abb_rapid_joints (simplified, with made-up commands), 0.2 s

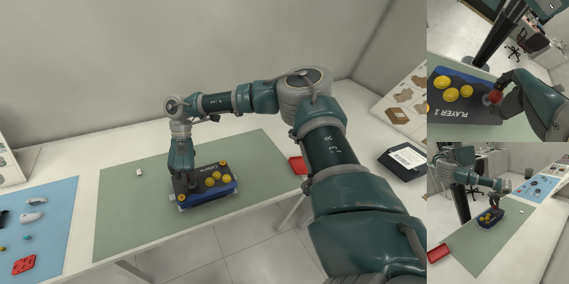R joints 95 28 -113 82 -48 87 61, 471 -74 102, 0 0 -100, -95 30 0, 39, tips 15 20 124, 24 74 126, 7 73 125, -9 41 66, -21 39 59. Torso joints 686. Base. Head -20 46. Camera 130 -30 607, 65 -24 -72, -34 -94 0
MoveAbsJ [95.2,28.5,-113.2,81.8,-48.2,86.6,61.3], v10, fine, tool0;
g_MoveTo 38.7;
Set_thumb [15.2,19.9,124.4];
Set_index [24.2,73.9,125.6];
Set_middle [6.7,73.2,125.1];
Set_ring [-9.5,40.6,66.3];
Set_little [-21.4,38.9,59.5];
Set_torso [686.0];
Set_base [0.0,0.0,0.0];
Set_head [-20.1,45.8];

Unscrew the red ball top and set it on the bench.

MoveAbsJ [96.1,37.9,-113.7,90.2,-45.8,68.8,84.5], v200, fine, tool0;
Set_thumb [15.0,19.8,124.4];
Set_ring [-9.5,40.6,66.4];
Set_little [-20.7,39.2,59.6];
